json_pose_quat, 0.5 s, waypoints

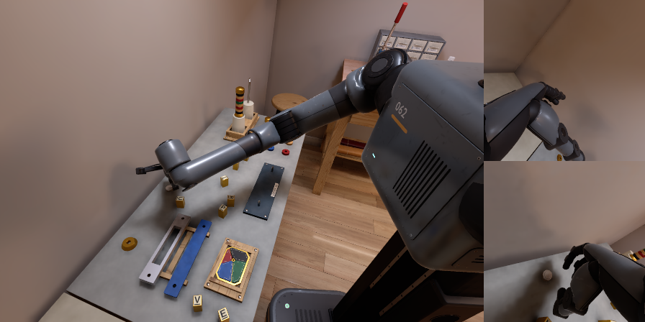R 630 -256 918, -1 -1 -100, 30 -95 1, 23, tips 17 19 108, 26 73 109, 6 44 74, -13 40 66. L 518 308 1288, 45 -88 -16, -86 -47 19, 96, tips 17 13 122, 29 -106 123, 6 -107 125, -18 -107 121. Base. Camera 406 326 1519, 0 -76 -65, -100 -4 5
{"right": {"position": [0.630, -0.256, 0.918], "rotation": [0.006, 0.989, 0.151, -0.007], "gripper": 0.023, "thumb": [0.017, 0.019, 0.108], "index": [0.026, 0.073, 0.109], "middle": [0.006, 0.044, 0.074], "ring": [-0.013, 0.040, 0.066]}, "left": {"position": [0.518, 0.308, 1.288], "rotation": [0.391, 0.685, -0.334, 0.516], "gripper": 0.096, "thumb": [0.017, 0.013, 0.122], "index": [0.029, -0.106, 0.123], "middle": [0.006, -0.107, 0.125], "ring": [-0.018, -0.107, 0.121]}, "base": [0.000, 0.000, 0.000]}

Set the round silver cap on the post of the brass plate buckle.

{"right": {"position": [0.644, -0.274, 0.910], "rotation": [0.007, 0.990, 0.144, -0.005], "index": [0.027, 0.073, 0.110], "middle": [0.006, 0.044, 0.075]}, "left": {"position": [0.518, 0.308, 1.289], "rotation": [0.391, 0.685, -0.334, 0.517]}}
